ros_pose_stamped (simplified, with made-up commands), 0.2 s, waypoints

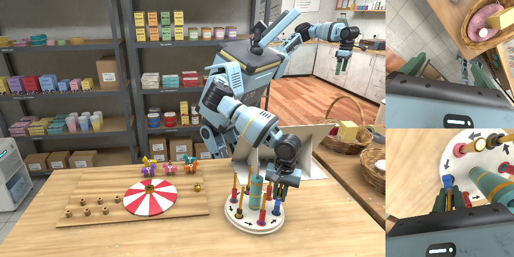R 539 -514 108, -1 0 -100, -95 -33 1, 18. L 422 418 380, 0 0 -100, 0 -100 0, 110. Base. Camera 807 -1224 727, -63 64 -44, 72 69 -2
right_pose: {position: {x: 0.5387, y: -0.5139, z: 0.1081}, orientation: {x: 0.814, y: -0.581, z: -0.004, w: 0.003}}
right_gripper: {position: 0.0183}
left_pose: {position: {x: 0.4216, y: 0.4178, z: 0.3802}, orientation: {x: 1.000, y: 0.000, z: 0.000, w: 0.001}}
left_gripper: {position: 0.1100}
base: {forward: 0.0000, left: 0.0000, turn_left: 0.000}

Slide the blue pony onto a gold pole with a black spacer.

right_pose: {position: {x: 0.5390, y: -0.5139, z: 0.0959}, orientation: {x: 0.814, y: -0.581, z: -0.003, w: 0.002}}
right_gripper: {position: 0.0333}
left_pose: {position: {x: 0.4216, y: 0.4178, z: 0.3797}, orientation: {x: 1.000, y: 0.000, z: 0.000, w: 0.000}}
